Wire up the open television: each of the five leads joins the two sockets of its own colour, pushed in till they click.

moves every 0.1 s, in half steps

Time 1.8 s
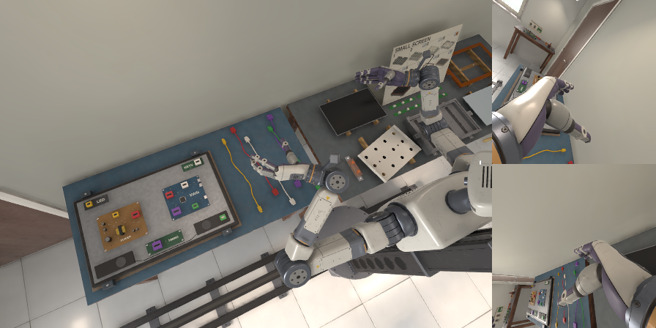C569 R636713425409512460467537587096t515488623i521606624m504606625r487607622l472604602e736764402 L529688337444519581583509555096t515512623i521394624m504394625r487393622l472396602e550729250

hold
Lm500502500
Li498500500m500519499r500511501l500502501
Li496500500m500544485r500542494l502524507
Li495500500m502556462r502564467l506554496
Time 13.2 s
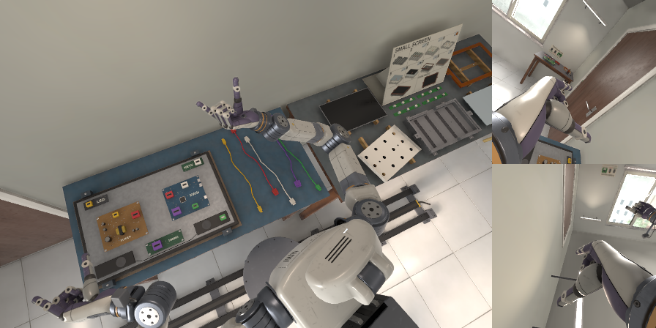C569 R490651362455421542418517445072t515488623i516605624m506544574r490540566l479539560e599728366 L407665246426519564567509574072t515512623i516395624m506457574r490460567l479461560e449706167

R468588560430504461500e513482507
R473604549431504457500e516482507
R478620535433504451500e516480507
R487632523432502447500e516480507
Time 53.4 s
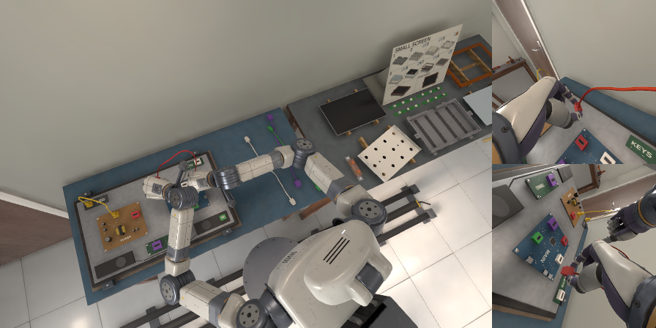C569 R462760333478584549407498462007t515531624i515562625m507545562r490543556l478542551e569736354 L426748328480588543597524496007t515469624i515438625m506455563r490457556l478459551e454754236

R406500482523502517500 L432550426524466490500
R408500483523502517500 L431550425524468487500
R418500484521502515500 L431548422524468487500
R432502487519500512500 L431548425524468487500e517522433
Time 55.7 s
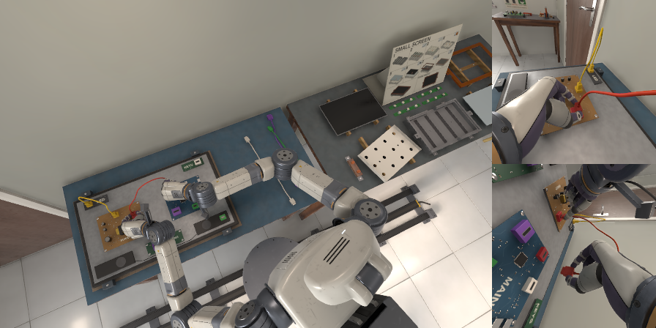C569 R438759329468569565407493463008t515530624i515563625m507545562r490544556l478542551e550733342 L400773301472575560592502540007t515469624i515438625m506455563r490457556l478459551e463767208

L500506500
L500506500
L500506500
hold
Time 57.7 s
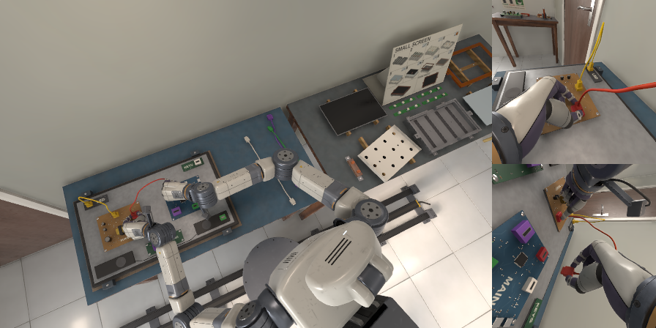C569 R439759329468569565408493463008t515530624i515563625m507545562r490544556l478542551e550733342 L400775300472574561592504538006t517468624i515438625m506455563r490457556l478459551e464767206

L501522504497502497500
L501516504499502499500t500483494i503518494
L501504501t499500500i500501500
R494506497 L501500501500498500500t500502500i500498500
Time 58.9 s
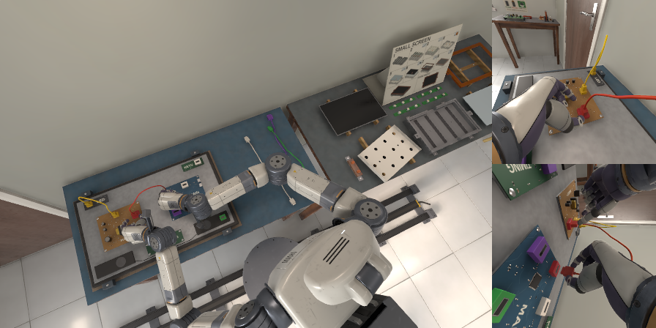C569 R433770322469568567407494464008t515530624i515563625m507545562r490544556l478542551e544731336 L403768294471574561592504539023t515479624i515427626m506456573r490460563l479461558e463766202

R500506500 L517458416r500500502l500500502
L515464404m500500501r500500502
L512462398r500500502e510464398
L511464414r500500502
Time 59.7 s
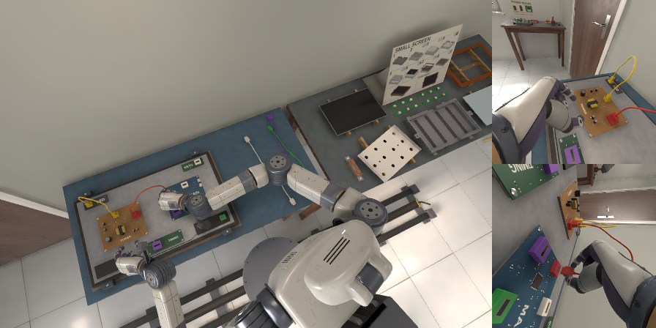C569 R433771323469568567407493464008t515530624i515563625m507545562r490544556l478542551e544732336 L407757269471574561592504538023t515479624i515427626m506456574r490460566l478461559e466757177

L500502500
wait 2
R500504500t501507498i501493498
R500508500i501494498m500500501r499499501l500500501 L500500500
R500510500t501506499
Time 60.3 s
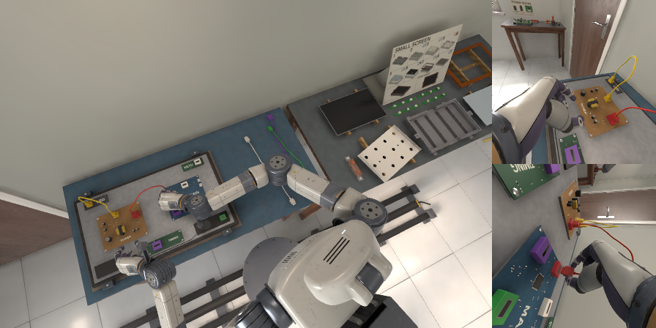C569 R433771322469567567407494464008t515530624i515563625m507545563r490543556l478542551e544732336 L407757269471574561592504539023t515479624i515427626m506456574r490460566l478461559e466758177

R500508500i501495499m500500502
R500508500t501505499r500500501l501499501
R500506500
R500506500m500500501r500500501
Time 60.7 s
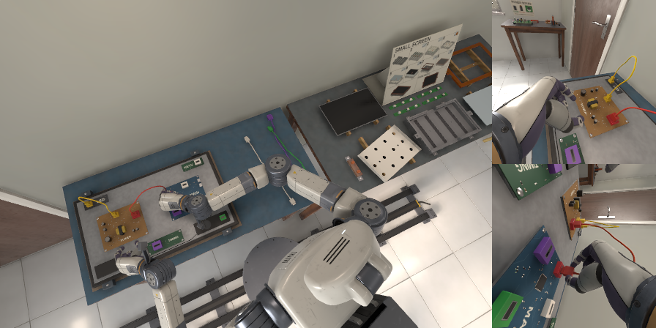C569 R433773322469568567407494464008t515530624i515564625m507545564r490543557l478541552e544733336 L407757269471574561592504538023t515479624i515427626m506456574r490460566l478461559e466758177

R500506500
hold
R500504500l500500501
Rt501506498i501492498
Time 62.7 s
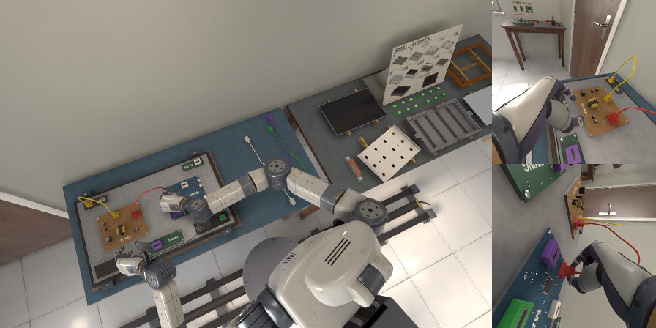C569 R433776322471567569406493467006t512533623i515563625m507544563r490543556l478542551e544735333 L407757269471574561592504539023t515479624i515427626m506456574r490460566l478461559e466757177

hold
R503518508t507521492i504477491 L499502504499502499500
R503510506499502499500t502507498i501492498 L502502507497506503500
R501500501500500500500t500499500i500501500 L506502511492512509500
R500498500t500496500i500502500 L513504518485522516500
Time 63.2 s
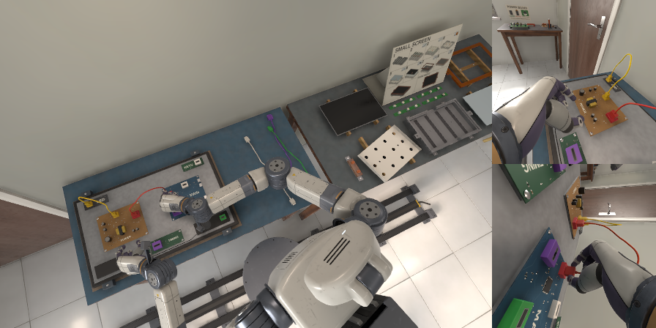C569 R433775322471567568406492467008t512532623i515566625m507544563r490543556l478542551e544735334 L408757270472575560594509533023t515479624i515427626m506456574r490460566l478461559e466757176

Rt500495500i500504500 L520502525481530523500e488470478
R500498500t502489501i500509500m500501503r500498504l500498504 L526502531476538527500
R501494499m499500506r500499503l500499503 L532502536472544532500
R503488494t502494501i500504500r500498507l501498506 L535504539469550534500
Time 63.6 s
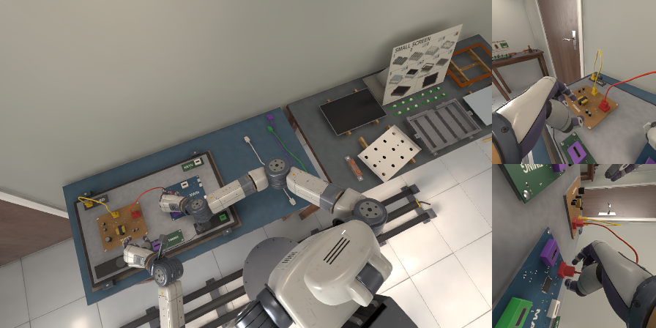C569 R434775322471567569406493467022t513522624i515574625m506545567r490542559l478540554e544735334 L413758276472580554595531503023t515479624i515427626m506456574r490460566l478461559e463751172

R505482489t502498500m499500506r500500504l501500503 L536506540469552534500
R514474480i500499500m500499505r500500504l500500503 L535506539472554534500
R526466476497500497500i500499500r500500502l500500502e506484517 L536506540472554534500e471444486
R546464478491498492500m500499503r500500502e516480532 L537506539472556534500
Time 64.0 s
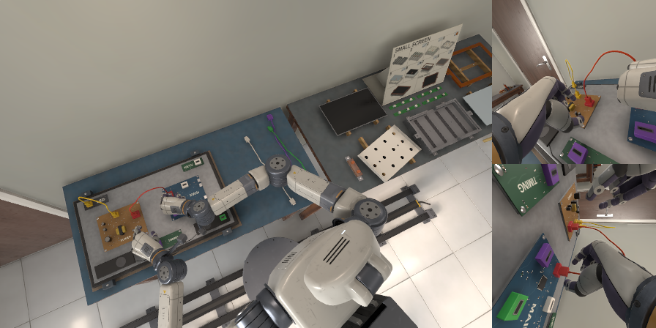C569 R437769318471568568406493467022t515521624i515574625m506543573r490541564l478540558e544734335 L420759284471583547579549462023t515479624i515427626m506456574r490460566l478461559e459741169

R565468488486496486500 L536504540474556533500
R583478500478494479500r500500502l501500501 L535506539476556533500
R595484511471492475500r500499501 L535506539478556534500
R604490520466490469500r500499501 L537506539478556537500
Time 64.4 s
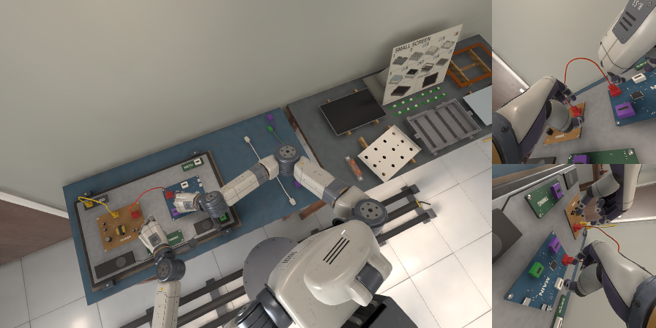C569 R454765317479581555407501463022t515521624i515573625m506543574r490541565l479540559e553731346 L427761292469584544545554429023t515479624i515427626m506456574r490460566l478461559e453732169

R608492521463488469500l500500501 L537506539478556537500
R608494521461486468500e580486558 L536506538479554539500
R609494519460486470500 L536508538481554540500
R608494518460486470500 L536508538481554540500
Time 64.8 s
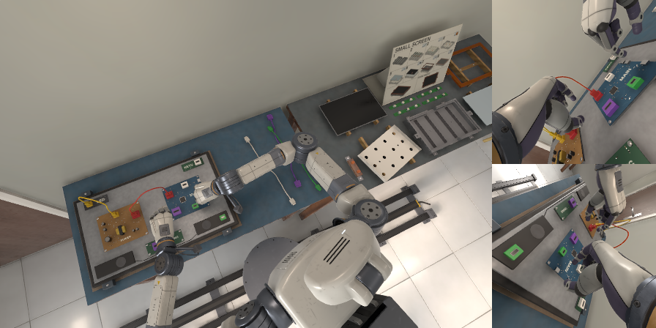C569 R476764320493595531412508453022t515521624i515573625m506543574r490540566l478540560e568729357 L434762299463581545500549413023t515479624i515427626m506456574r490460566l478461559e448727173

R609496517460486472500 L536508538481552543500
R608496518459484474500 L537508539482552544500
R606496517457484475500 L539510538481550546500
R606496517456484477500 L537508536480548547500
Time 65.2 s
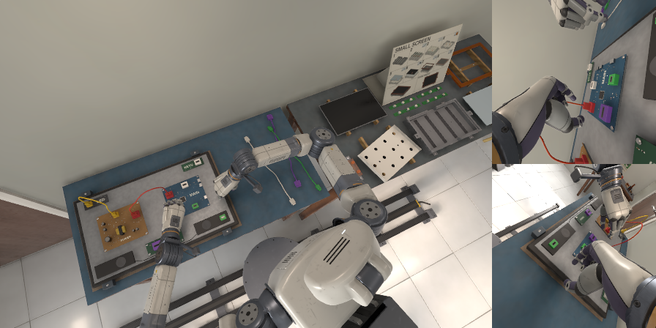C569 R498764322508600504419508442022t515521624i515573625m506543574r490540566l478540560e585730363 L442763307456575549457531415023t515479624i515427626m506456574r490460566l478461559e443724181

R606498517456486477500 L535508536481544546500
R598498517459486479500 L532508533484540543500
R584498514466488484500 L529508528485534538500
R560500510474492489500 L520504519489524528500
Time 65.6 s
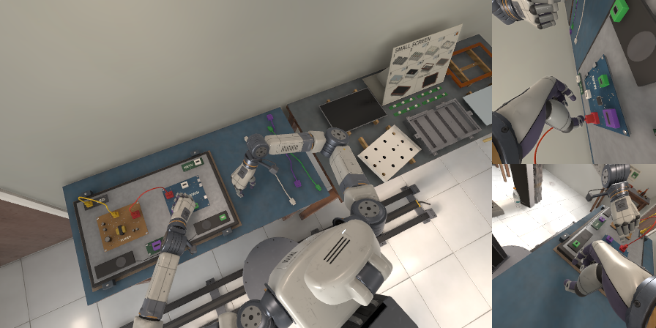C569 R517763324520596480426502433022t515521624i515573625m506543574r490540566l478540560e601733365 L447764313449567554432506427023t515479624i515427626m506456574r490460566l478461559e439722190

R540500505483494492500 L511502511493516518500
R520500503 L506502506
L501502501497504503500
R500500500499500499500
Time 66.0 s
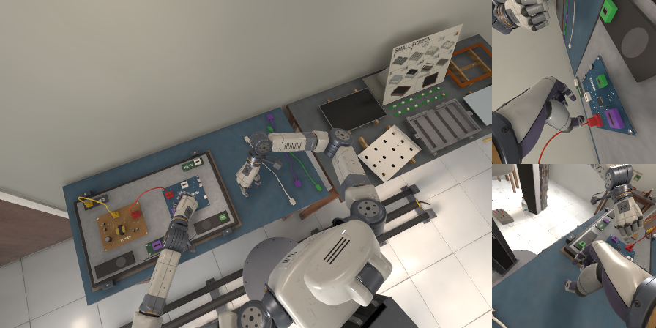C569 R521763325523594476427500432022t515521624i515573625m506543574r490540566l478540560e605734365 L449765314448565555427500431023t515479624i515427626m506456574r490460566l478461559e438722193

hold
hold
B499496495
B496486481
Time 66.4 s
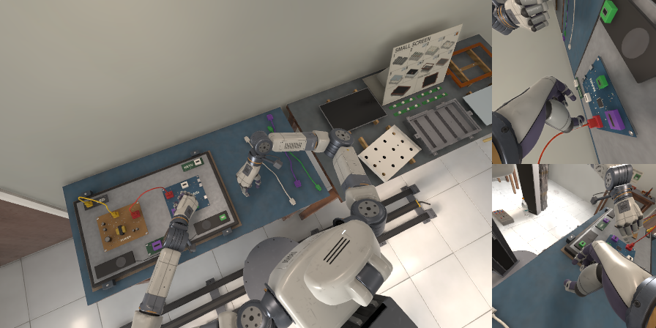C569 R522763325523594475426500432022t515521624i515573625m506543574r490540566l478540560e605734365 L450765316449566555427500432023t515479624i515427626m506456574r490460566l478461559e439722194

B493473463
B491464451
L510496506 B491462448
B494468457
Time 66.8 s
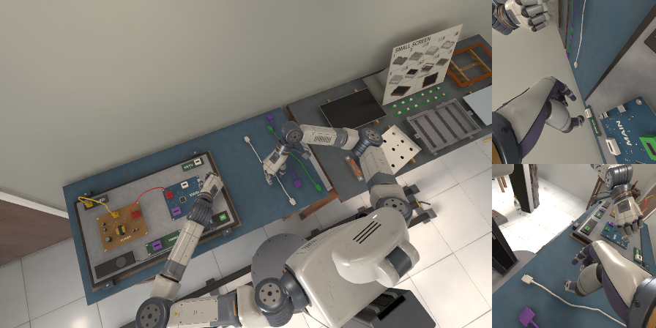C569 R550763338519594472418500443022t515521624i515573625m506543574r490540566l478540560e634734365 L477765339456566562418499443023t515479624i515427626m506456574r490460566l478461559e447722217

B498481474
hold
hold
hold
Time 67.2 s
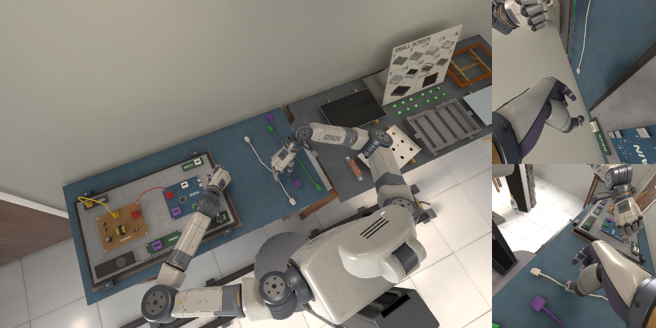C569 R554763340519594471416500446022t515521624i515573625m506543574r490540566l478540560e644734365 L481765343458566563417500445023t515479624i515427626m506456574r490460566l478461559e450722226

hold
hold
hold
hold
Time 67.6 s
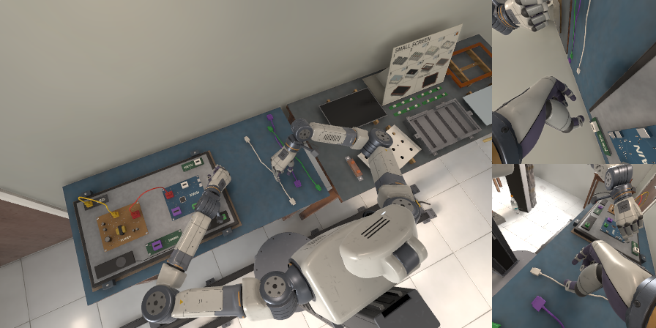C569 R554763340518594471416500446022t515521624i515573625m506543574r490540566l478540560e644734365 L482765343458566563417500445023t515479624i515427626m506456574r490460566l478461559e450722225

hold
hold
hold
hold
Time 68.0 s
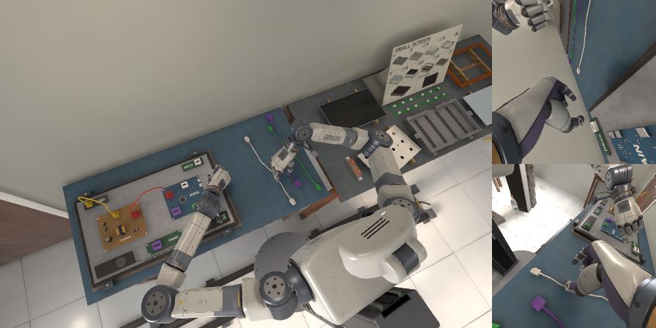C569 R554763340518594471416500446022t515521624i515573625m506543574r490540566l478540560e644734365 L482765343458566563416500445023t515479624i515427626m506456574r490460566l478461559e450722225

R502502497498500499500t500503500i500496500 L506502509t500498500i500504499
R504506493495500497500t501511498i501488498m500501498r500500498l500500498 L515504520t500490499i501511498m500500498r500500498l501499499
R508510488492500494500t500504499i500495499m500501500r500499500l500499500 L532508538t500497500i500505499m499500500r500500499l501500500
R511512488490500493500t501512498i502488497m500500498r500500498l501500498 L544510556t501489498i501510498m500500498r500499498l500499498
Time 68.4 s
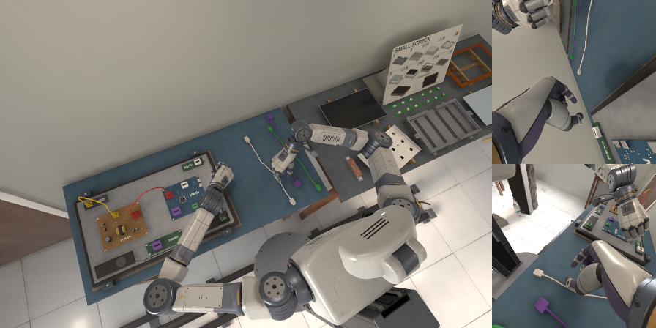C569 R556764338521592468416500446012t516528623i516566624m506544573r490540565l478539559e644735364 L486766348458566563416500445013t515474624i516434624m506456573r490460565l479461559e451725230

R514516483487500491500t499495501i499505501m500500502r500500501l501500501 L557512572t500503501i499495501m500500501r500500501l500500501
R515520478485500490500 L562514580m500500501
R517526475482500488500 L567516583
R517530475482500488500 L568516585
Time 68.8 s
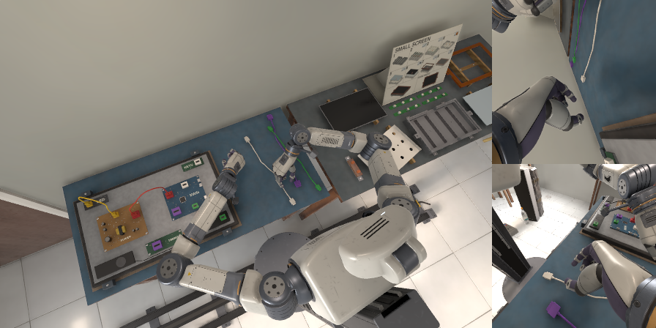C569 R559768334528587458416500446018t515524624i515570625m506544575r490540566l479539559e645737363 L498769364458566563417500445017t515476625i515430625m506456574r490460566l479461560e455734248

R517536475480500487500 L568520585
R516538477481500489500 L567526583t500501500
R515538478482498490500 L566534581
R514536483487500491500 L563538578
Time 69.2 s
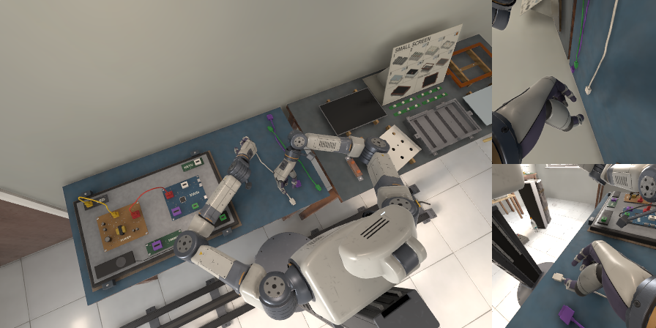C569 R562775329534578448416500445018t514523624i515570625m506544575r490540566l479539559e645742360 L511774381458566563417499445018t515476625i515430625m506456574r490460566l479461560e466741267

R510532485490500493500 L557540570
R508528488493500496500 L547536558
R507524490 L535528541
R506518492498500499500 L521518526
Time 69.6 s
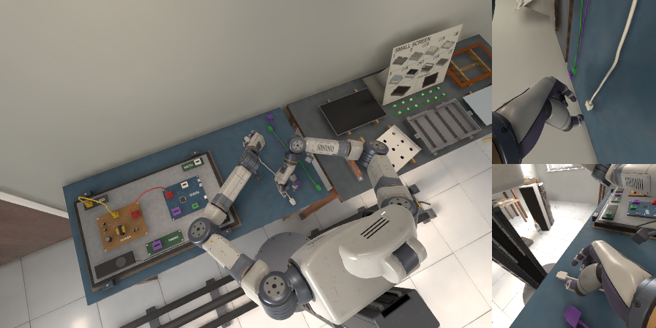C569 R564780327536575445416500445018t514523624i515570625m506544575r490540566l479539559e646745359 L519780391458566563417499445018t515477625i515430625m506456574r490460566l479461560e476746279

R503510495 L510508514
L504502505
hold
hold
R504506493t501503500i501497500m500500499 L496508502t500496500i500502500
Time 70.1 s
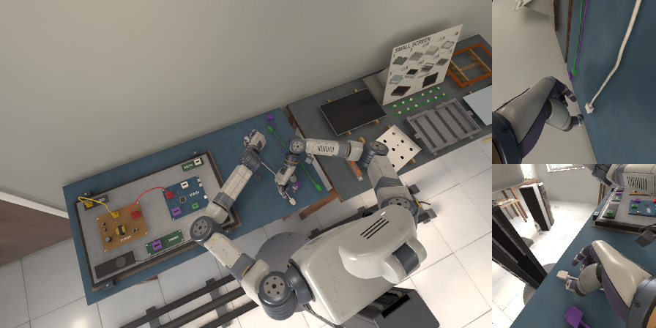C569 R564781326536575444416500445018t514523624i515570625m506544575r490540566l479539559e646746358 L521782392458566563416500445018t515477625i515430625m506456574r490460566l479461560e478747280

R509514487t501510498i501491498m500500498r500500498l500500499 L494516506500498500500t501490498i501508498m500500498r500500498l500500498
R513524480t501504499i501496499m500500499r500501500l500499500 L492526509t500496499i500503499m500501500r499500500l500500499
R512528479t501510498i501491498m500500498r500500498l500500498 L493528510t500501500i499500500m500500501r500500501l501500500
R508530484t500498501i500501501m500500501r500500501l500500501 L494528506i499497501r500500501l500500501
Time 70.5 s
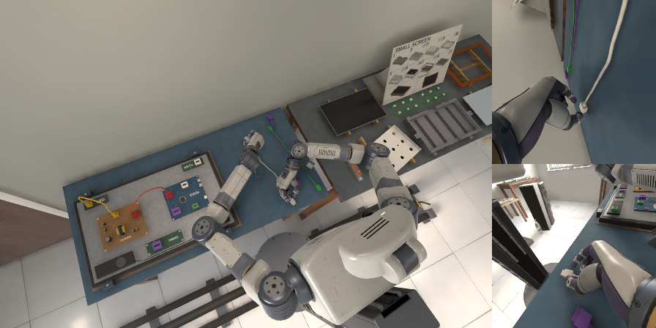C569 R566786322536575444416500445006t516532623i516562624m506544573r490540565l479539558e648748356 L519787394458566562417500444012t515472624i515433625m506457574r490460566l479461559e479748280

R504524493t500503500i500496499m500500499r500500499l500501499 L497524501t500498501i500501501
R501518498t499499502i499501502m500500502r500500502l500500501 L500516500t500496500i500503500
R500510500t499501501i499499501r500500501 L500510500t500495500i500504500
R500506500t500501500i499500500m500500501 Lt500495500i500504500
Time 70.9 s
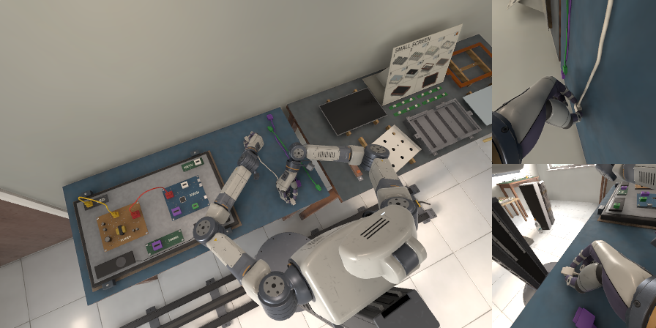C569 R567789322536575444416500445007t515531624i515563626m506544574r490540566l479539559e649749355 L519790394458566563417500444008t515469624i515435625m506457574r490460566l478461560e480749280

Rt501509497i501492497m500500497r500500498l500500498 Li500504500
Rt501515495i502486495r500500497l501500497 Lt500498500i500504500
Rm500500497 Lt500496499i500504499
Rt500509498i501491498m500500497r500500497l501501497 Lt501489496i502511496m500500497r500499498l501500498
Rt500506499i501494499m500500497r500500497 Lt502481493i503518493r500500497
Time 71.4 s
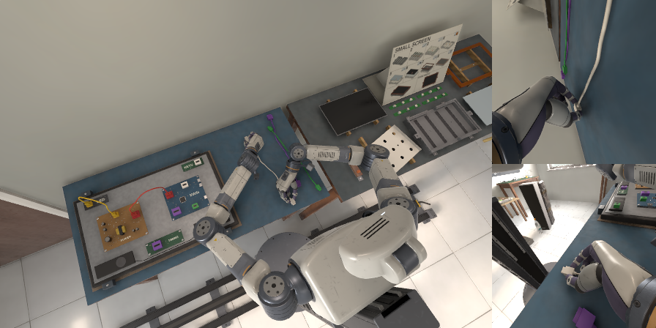C569 R567789322536575444416500445005t516532624i515561625m506544570r490540563l479539556e649749355 L519790394458566563417500444005t515467624i515437625m506456574r490460566l478461559e480749280

Rm500500497l500500498 Lt502481493i503518493m500500497r500500497l501500497
Rt500507498i501494498m500500497r500500497l500500498 Lt502481493m500500497r500500497
Rm500500497l500500498 Li503518494m500500497r500500497l501500497
Lm500500497r500500497
